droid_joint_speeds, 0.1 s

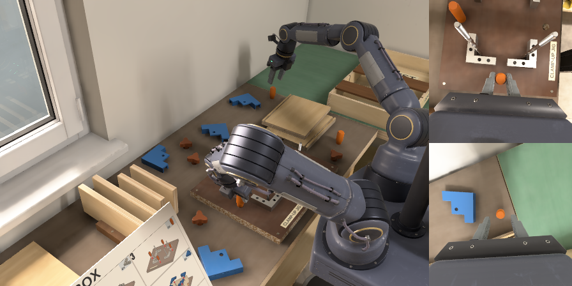R joints 23 55 0 44 -19 60 -4, 653 -478 86, 23 -6 -97, -26 -97 0, 47. L joints 38 37 38 117 -27 36 -73, 399 152 52, 0 -44 -90, -100 0 0, 24. Torso joints 462. Base. Camera -67 907 908, 48 -64 -60, -80 -60 1

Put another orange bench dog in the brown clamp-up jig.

[0.00, 0.00, 0.00, 0.00, 0.00, 0.00, 0.00, 0.58, 0.00, 0.05, -0.04, 0.00, -0.04, -0.05, 0.00, 0.90, 0.000, 0.000, 0.000, 0.00]
